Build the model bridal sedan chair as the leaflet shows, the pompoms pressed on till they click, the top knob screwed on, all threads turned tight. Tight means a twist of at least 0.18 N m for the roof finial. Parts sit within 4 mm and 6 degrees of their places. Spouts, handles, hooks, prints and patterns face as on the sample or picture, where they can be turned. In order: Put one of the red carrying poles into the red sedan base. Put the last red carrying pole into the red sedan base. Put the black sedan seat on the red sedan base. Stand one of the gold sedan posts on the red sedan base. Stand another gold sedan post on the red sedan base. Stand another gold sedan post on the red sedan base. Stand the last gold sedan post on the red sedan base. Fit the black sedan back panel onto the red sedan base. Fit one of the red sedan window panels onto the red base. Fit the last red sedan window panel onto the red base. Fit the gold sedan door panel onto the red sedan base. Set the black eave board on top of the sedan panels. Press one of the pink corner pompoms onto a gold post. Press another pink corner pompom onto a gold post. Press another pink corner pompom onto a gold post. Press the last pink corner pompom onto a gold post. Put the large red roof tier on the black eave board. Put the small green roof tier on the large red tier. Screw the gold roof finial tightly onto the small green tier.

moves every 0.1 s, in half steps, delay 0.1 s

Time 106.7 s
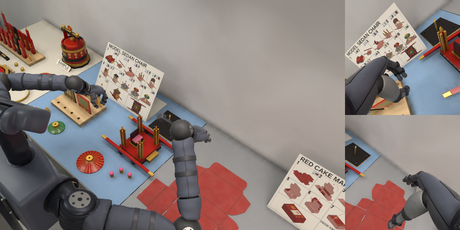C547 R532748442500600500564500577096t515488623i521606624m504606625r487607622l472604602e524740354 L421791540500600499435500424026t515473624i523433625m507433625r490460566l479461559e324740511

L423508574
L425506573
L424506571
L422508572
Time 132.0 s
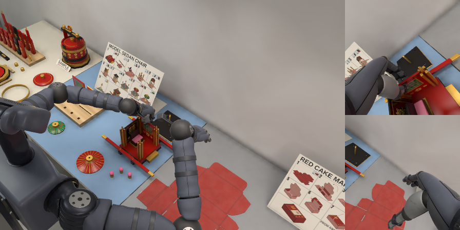C547 R532748442500600500564500577096t515488623i521606624m504606625r487607622l472604602e524740354 L487802517503600504433505426002t514464624i524447625m506447626r490458560l479460554e388749509

L498508501
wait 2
Lt500497500i500501500m500502499
L500498500t500499500m500501500
Lt500501500i500499500m500499500
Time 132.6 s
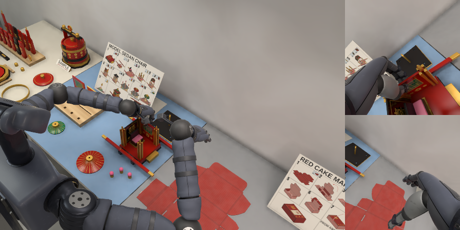C547 R532748442500600500564500577096t515488623i521606624m504606625r487607622l472604602e524740354 L486803517503600504433505426003t514464624i524447626m506447626r490458560l479460554e388750509

Lt500502500i500498500m500498500
Lt500503500i500496500m500496500
Lt500504500i500495500m500495500
Lt500505500i500491500m500491500r500500502l500500502
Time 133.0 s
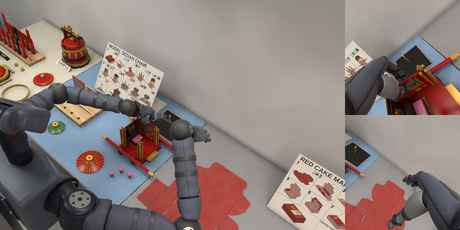C547 R532748442500600500564500577096t515488623i521606624m504606625r487607622l472604602e524740354 L486803517503600504433505426008t514467624i524444626m506444626r490458560l479460554e388750509

Lt501502500i500493500l500502503
hold
L500496500t501502500i500497500m500497500r500500502l501501502
L500478500t500505500i500495500m500495500l501500502
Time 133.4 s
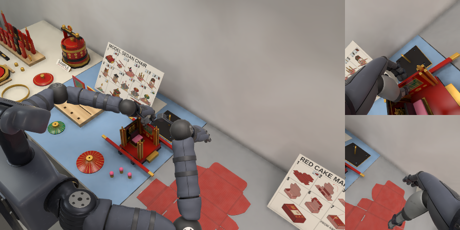C547 R532748442500600500564500577096t515488623i521606624m504606625r487607622l472604602e524740354 L486803517503600504433505426019t515470624i524436626m506436626r490458562l478461557e388750509

L498458501r499500502
L486442510e489464513
L473434522r500501501
L449446541498500501500r500501501
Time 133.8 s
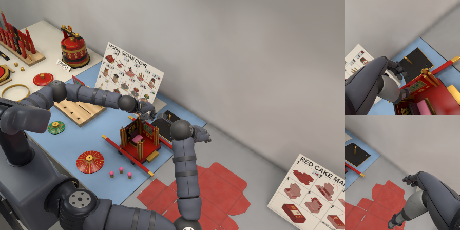C547 R532748442500600500564500577096t515488623i521606624m504606625r487607622l472604602e524740354 L485793519503600505433506426028t515475624i524432626m506431626r490458564l479461559e385743512

L429468557
L419486566r500501501
L419498568498500501500
L419506566e418494513
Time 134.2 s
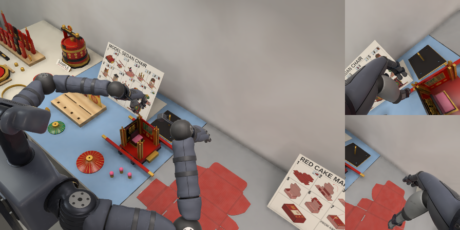C547 R532748442500600500564500577096t515488623i521606624m504606625r487607622l472604602e524740354 L469787531503600504433505426029t515475624i524431626m506431626r490460565l479461559e368742517

L419508566e419494508
L419508566499498502500e428496504
L419510566e429496499
L419510566
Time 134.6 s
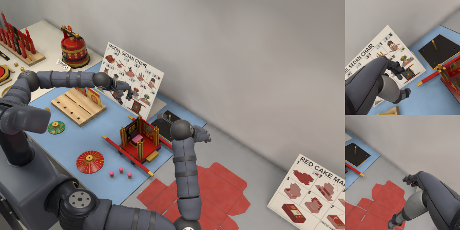C547 R532748442500600500564500577096t515488623i521606624m504606625r487607622l472604602e524740354 L451788546502600503434503425029t515475624i524431626m506431626r490460566l479461559e351741518

L419510566
L419508566
L419508566498498501500
L419510566
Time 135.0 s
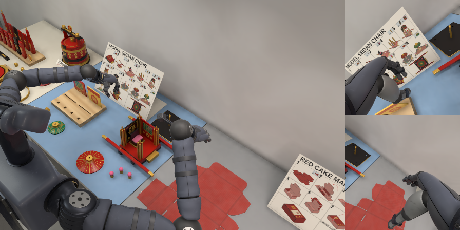C547 R532748442500600500564500577096t515488623i521606624m504606625r487607622l472604602e524740354 L433790560502600502434503425029t515475624i524431626m506431626r490460566l479461559e338741516

L419508566e458490491
L419508566
L419508566498500501500
L419510566
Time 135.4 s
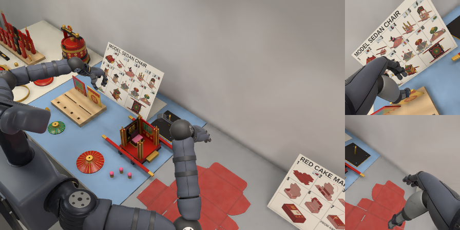C547 R532748442500600500564500577096t515488623i521606624m504606625r487607622l472604602e524740354 L415792575502600501434502425029t515475624i524431626m506431626r490460566l479461559e330740513

L419508566
L419510566501498502500
L419510566
L422514563
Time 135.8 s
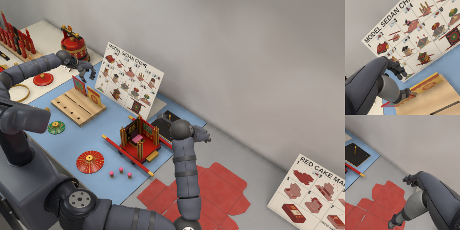C547 R532748442500600500564500577096t515488623i521606624m504606625r487607622l472604602e524740354 L397794590501600500435501424029t515475624i524431626m506431626r490460566l479461559e327741512

L429520557498500501500
L448528544
L468534526501500502500
L487522512
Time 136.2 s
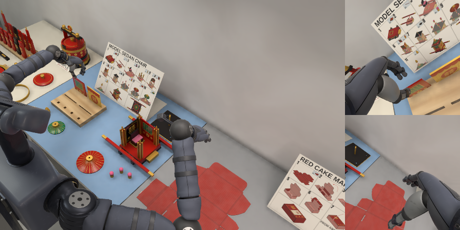C547 R532748442500600500564500577096t515488623i521606624m504606625r487607622l472604602e524740354 L383800601501600499435500424029t515475624i524431626m506431626r490460566l479461559e331744513

L497506503
hold
hold
L499512498t500496500i500505499m500505499e501498502
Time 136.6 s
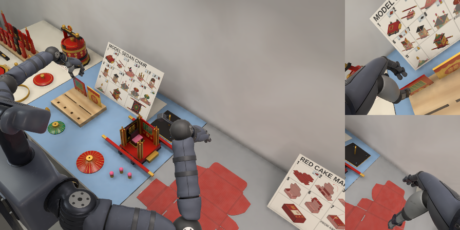C547 R532748442500600500564500577096t515488623i521606624m504606625r487607622l472604602e524740354 L382801602500600500435500424029t515475624i524431626m506431626r490460566l479461559e332744513

L500526500i500506499m500506499
L500532500t500496500i500505500m500506500
L499534498t500496500i500503500m500505500
L499526498502498499500t500496500i500504500m500505500
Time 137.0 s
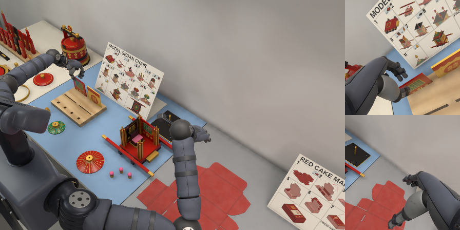C547 R532748442500600500564500577096t515488623i521606624m504606625r487607622l472604602e524740354 L382807601500600500435500424018t515471624i524437625m506438625r490460566l479461559e333746513

L500518500t500496500i500504500m500505500
L500508500t500496500i500504500m500505500
Lt500496500i500504500m500505500
Lt500496500i500504500m500505500
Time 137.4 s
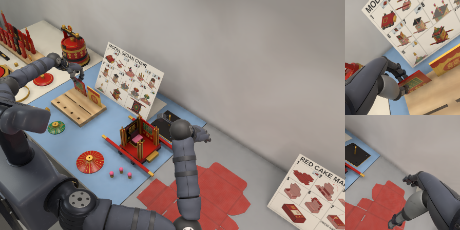C547 R532748442500600500564500577096t515488623i521606624m504606625r487607622l472604602e524740354 L382810601500600500436501423008t515466624i524442625m506444625r490460566l479461559e333747513

Lt500496500i500504500m500505500
Lt500501500i500505500m500500499
Lt500499500m500502499
Lt500494498i499501499m500504498
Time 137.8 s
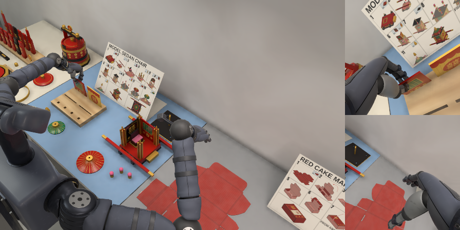C547 R532748442500600500564500577096t515488623i521606624m504606625r487607622l472604602e524740354 L382810601500600501436501423004t515465625i524447626m506446625r490460566l479461559e333747513

Lt501488497i499501499m499506498r500500498l500499498
Lt501486495i499503498m499506497r500500497l501500497
Lt501488496i499504498r500500497l501500497
Lt501488496m500507497r500500497l501500497
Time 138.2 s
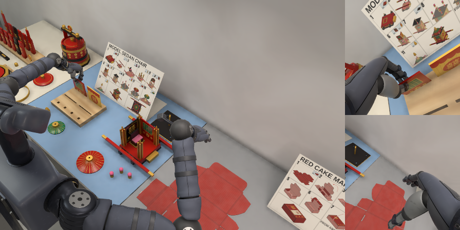C547 R532748442500600500564500577096t515488623i521606624m504606625r487607622l472604602e524740354 L382810601500600501436501423001t515463624i524447625m506447626r490460563l479461557e333747513

Lr500500497
Lr500500497l500500498
Lr500499497l500500498
hold
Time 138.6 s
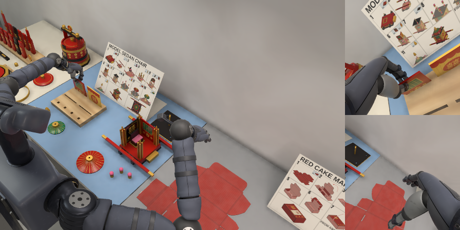C547 R532748442500600500564500577096t515488623i521606624m504606625r487607622l472604602e524740354 L382810601500600501436501423001t515463624i524447625m507447626r490460560l479461554e333747513

L500496500
L500480500m499508496r500499498l500499499
L501458498
L503442482
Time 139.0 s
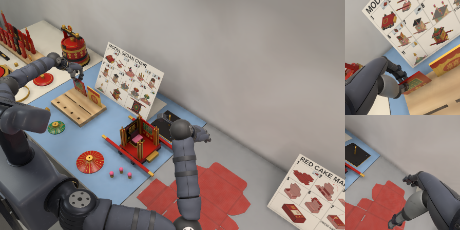C547 R532748442500600500564500577096t515488623i521606624m504606625r487607622l472604602e524740354 L382808601500600500436501424001t515463624i524447625m507447626r490459557l479460552e332746513

L508436462r499499499l500499499
L517442435
L526454414
L529462403
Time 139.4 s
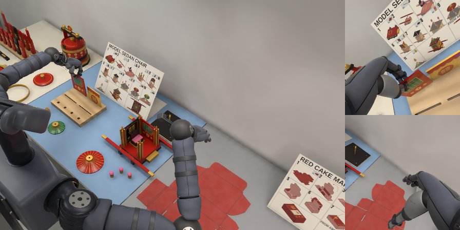C547 R532748442500600500564500577096t515488623i521606624m504606625r487607622l472604602e524740354 L385795591500600501436501423001t515463624i524446625m507448625r490458556l478459551e319739509

L530466400499502498500
L530470400501502498500
L530470400
L533468402e475480486
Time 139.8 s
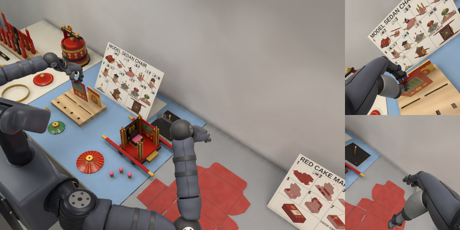C547 R532748442500600500564500577096t515488623i521606624m504606625r487607622l472604602e524740354 L392788569501600502435503424001t515463624i524446625m507448625r490458556l478459551e309736503

L537468402
L542468405500500500500
L547468410
L554466412499502498500
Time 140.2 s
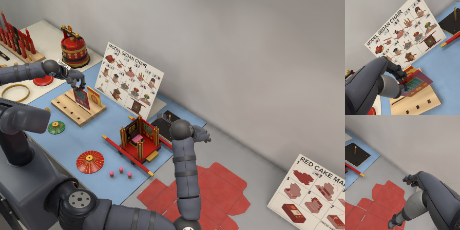C547 R532748442500600500564500577096t515488623i521606624m504606625r487607622l472604602e524740354 L400781548501600503435503424001t515463624i524446625m507448625r490458556l478459551e308734502

L559466415
L565466421499500498500
L570466424
L574468429500500500500
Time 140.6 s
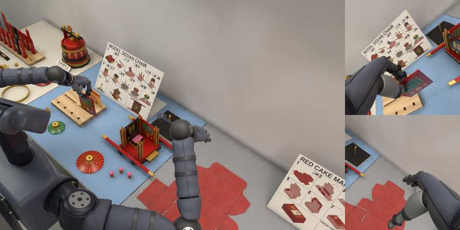C547 R532748442500600500564500577096t515488623i521606624m504606625r487607622l472604602e524740354 L414773530503600503435504424001t515463624i524446625m507448625r490458556l478459551e318734509

L577468435e592492539
L583468439502502499500i499503499r500499499l500499500e597486535
L586468443
L589468446
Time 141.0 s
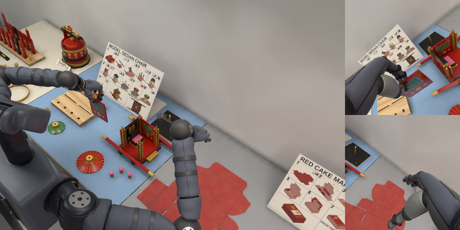C547 R532748442500600500564500577096t515488623i521606624m504606625r487607622l472604602e524739354 L431766516503600504435505424001t515463624i524446625m507448625r490457556l478458551e339732517

L589470448499500498500
L591472447501500498500e614482505
L591478447e609482496
L587492448e608486486
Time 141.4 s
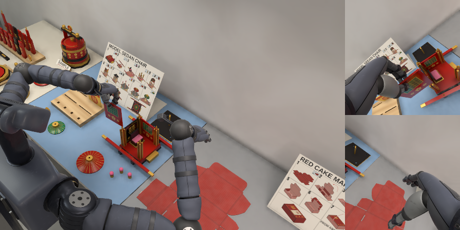C547 R532748442500600500564500577096t515488623i521606624m504606625r487607622l472604602e524740354 L452760505504600505435506425001t516463624i523446625m507448625r490457556l478458551e365729518

L582508452
L557526467501500498500
L529538484
L507528496
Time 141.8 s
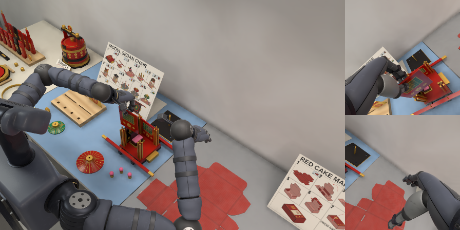C547 R533748442500600500564500577096t515488623i521606624m504606625r487607622l472604602e524740354 L467763496504600505435507424001t516463624i523446625m507448625r490457556l478458551e379731515

hold
hold
Lt499489496m498508496
hold
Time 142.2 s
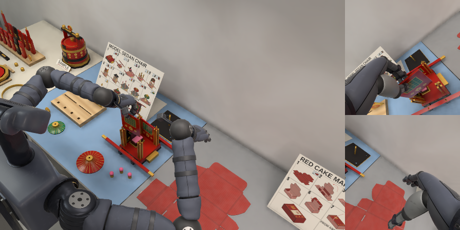C547 R532748442500600500564500577096t515488623i521606624m504606625r487607622l472604602e524740354 L467766496505600505435507424001t516463624i523446625m507448625r490457556l478458551e379732515

L500500500500504500500
L498500501500506500500
L498500499498506501500
L499500498499508502500
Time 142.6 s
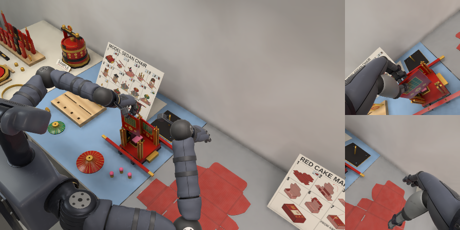C547 R532748442500600500564500577096t515488623i521606624m504606625r487607622l472604602e524740354 L467766496505600505433507426001t515463624i523446625m505449625r490457556l478458551e378732515

L501500498499508502500
L499498498498508501500
L498498499500506500500
L498500501500506500500
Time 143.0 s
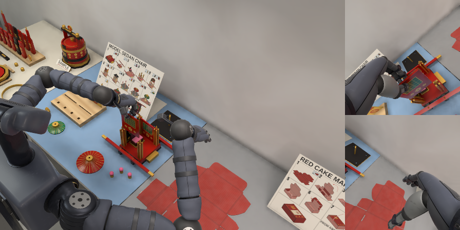C547 R532748442500600500564500577096t515488623i521606624m504606625r487607622l472604602e524740354 L467766495504600504428505430001t515463624i523446625m505449625r490457556l478458551e377732516

L500500500
hold
hold
L500500500500502500500
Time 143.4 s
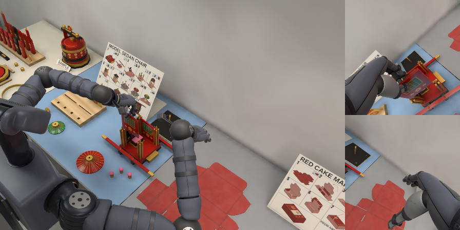C547 R532748442500600500564500577096t515488623i521606624m504606625r487607622l472604602e524740354 L467766495504600504427505432001t515463624i523446625m505449625r490457556l478458551e377732516

L499502498
L499504498498502501500
L502506499498504501500
L502510499
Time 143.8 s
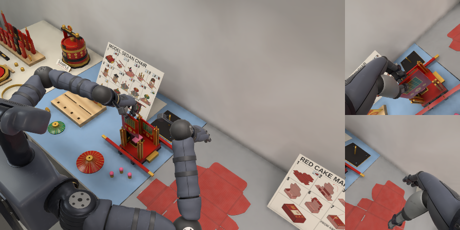C547 R532748442500600500564500577096t515488623i521606624m504606625r487607622l472604602e524740354 L467766495504600503426505433001t515463624i523446625m505449625r490457556l478458551e377733516

L500516500
L498518501t498489496
L498514501
L499508498
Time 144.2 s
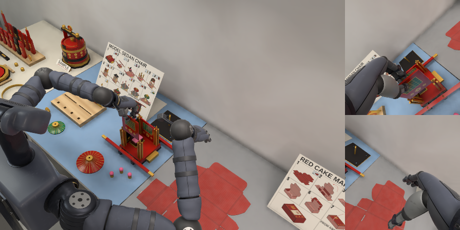C547 R532748442500600500564500577096t515488623i521606624m504606625r487607622l472604602e524740354 L467770495504600503425505434001t514463624i523446625m505449625r490457556l478458551e376735516

hold
hold
L500498500
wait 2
L500500500
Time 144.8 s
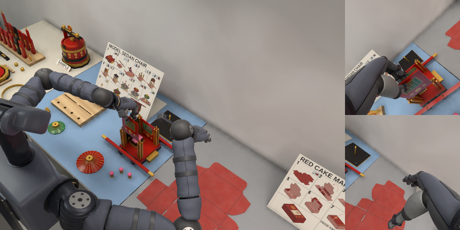C547 R532748442500600500564500577096t515488623i521606624m504606625r487607622l472604602e524740354 L467770495504600503425505434001t514463624i523446625m505449625r490457556l478458551e376735516

L502502501500498500500
L502502501500496500500
L500502500
L500504500
L498506501
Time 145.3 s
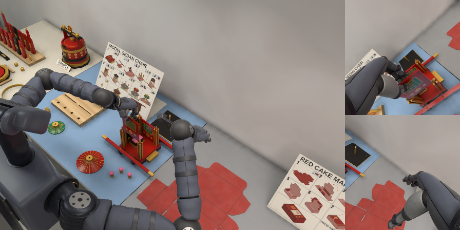C547 R532748442500600500564500577096t515488623i521606624m504606625r487607622l472604602e524740354 L468771495504600503426505432001t514463624i523446625m505449625r490457556l478458551e377736516

L498508501
L500510500
L500510500
L500510500
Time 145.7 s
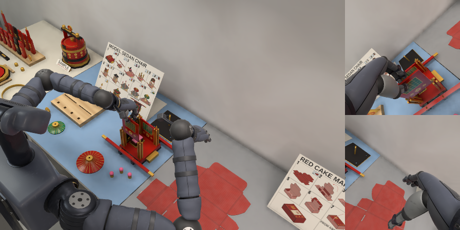C547 R532748442500600500564500577096t515488623i521606624m504606625r487607622l472604602e524740354 L468773495504600503426505432001t514463624i523446625m505449625r490457556l478458551e377737516

hold
L499502498
hold
L500500500
